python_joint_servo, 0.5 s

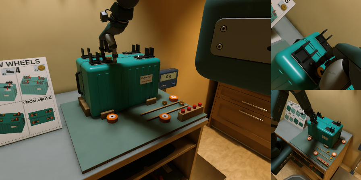R joints 0 37 117 -10 0, 588 18 266, -3 0 -100, 100 1 -3, 43, tips 15 7 124, 15 87 125, 6 43 74. Torso joints 853. Base. Camera 57 334 399, 69 -60 -41, -65 -76 1
arm.servo_j([-0.005, 0.654, 2.045, -0.170, 0.000])
arm.gripper.move(0.043)
arm.move_thumb(0.015, 0.007, 0.124)
arm.move_index(0.015, 0.087, 0.125)
arm.move_middle(0.006, 0.043, 0.074)
torso.move(0.853)
base.move(0.000, 0.000, 0.000)

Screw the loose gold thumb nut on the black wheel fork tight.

arm.servo_j([0.039, 0.649, 2.056, -0.178, -0.003])
arm.move_middle(0.006, 0.044, 0.073)
base.move(0.000, 0.000, 0.001)
